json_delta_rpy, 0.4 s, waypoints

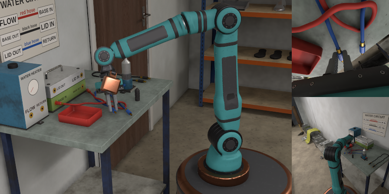R 569 231 34, -17 30 -94, -88 -47 0, 14. Camera 280 1779 721, 9 -92 -38, -100 -8 -2

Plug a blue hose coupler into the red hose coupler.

{"arm": {"position": {"x": -40.4, "y": -64.3, "z": 29.7}, "rotation": {"roll": -0.5, "pitch": 0.6, "yaw": -15.8}, "grip": 0.00}}
